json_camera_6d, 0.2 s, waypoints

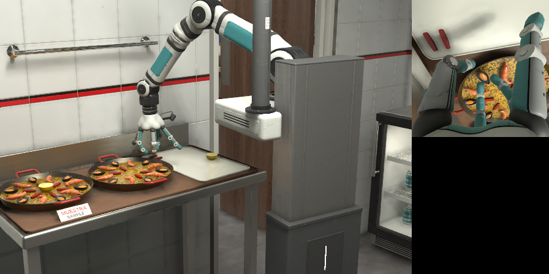R -212 50 2236, 5 96 26, -41 26 -88, 43, tips 0 -29 147, 104 -34 137, 17 24 147, -17 24 147, -108 -35 134. Base. Camera 705, 0 -97 -26
{"arm": {"position": [-0.212, 0.050, 2.236], "rotation": [0.913, 0.065, -0.403, -0.406, 0.261, -0.876], "gripper": 0.043, "thumb": [0.000, -0.029, 0.147], "index": [0.104, -0.034, 0.137], "middle": [0.017, 0.024, 0.147], "ring": [-0.017, 0.024, 0.147], "little": [-0.108, -0.035, 0.134]}, "base": [0.000, 0.000, 0.000]}

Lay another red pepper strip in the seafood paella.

{"arm": {"position": [-0.202, 0.041, 2.306], "rotation": [0.764, 0.151, -0.627, -0.644, 0.205, -0.737], "gripper": 0.043, "thumb": [0.000, -0.030, 0.147], "index": [0.109, -0.035, 0.133], "middle": [0.017, 0.023, 0.147], "ring": [-0.017, 0.024, 0.147], "little": [-0.110, -0.036, 0.131]}, "base": [0.000, -0.001, 0.000]}
